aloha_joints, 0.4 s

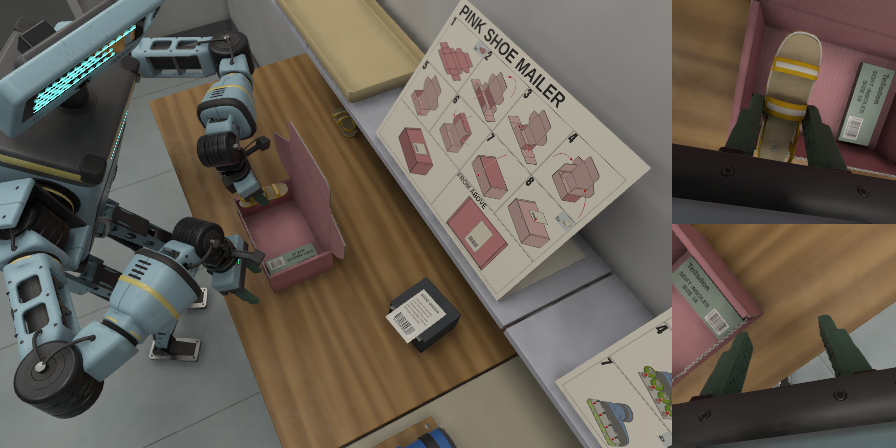R joints 131 66 -99 128 78 -79 63, 473 -286 961, 35 1 -94, 0 -100 -1, 64. L joints 121 3 -89 97 78 -100 119, 465 -38 953, 27 14 -95, 45 -90 -1, 37. Torso joints 394. Base. Camera 652 -750 1905, 0 55 -84, 100 -1 0
[2.116, 0.056, -1.553, 1.696, 1.363, -1.747, 2.075, 0.34, 2.283, 1.146, -1.725, 2.229, 1.359, -1.382, 1.107, 0.58, 0.394, 0.000, 0.000, 0.000]

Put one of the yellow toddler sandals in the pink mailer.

[2.011, 0.100, -1.562, 1.616, 1.350, -1.658, 1.968, 0.29, 2.283, 1.148, -1.725, 2.230, 1.359, -1.382, 1.106, 0.58, 0.394, 0.000, 0.000, 0.000]
